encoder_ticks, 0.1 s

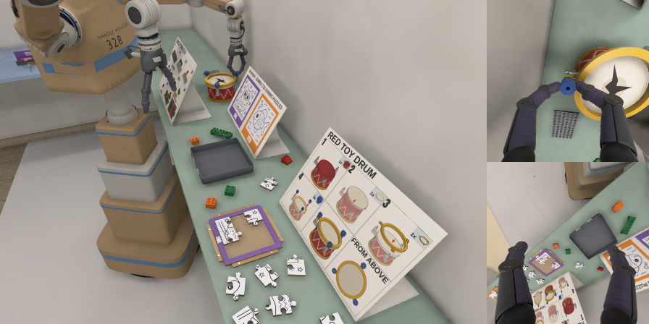R joints 137 39 -123 119 -72 30 87, 338 -286 338, 0 0 -100, 21 98 0, 126, tips 0 -74 146, 0 74 147. L joints 83 48 -99 65 -75 1 157, 429 447 116, 0 0 -100, -66 -75 0, 20, tips 0 19 145, 0 -18 146. Torso joints 589. Base. Camera 729 -1078 765, -14 77 -63, 99 16 -2
3612,2487,651,3402,1226,2393,3033,126,0,-74,146,0,74,147,2991,2590,926,2788,1193,2063,3830,20,0,19,145,0,-18,146,589,0,0,2048

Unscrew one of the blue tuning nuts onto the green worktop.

3612,2487,651,3401,1226,2393,3033,126,0,-74,146,0,74,147,2992,2590,926,2789,1193,2063,3828,6,0,18,145,0,-16,145,589,0,0,2048
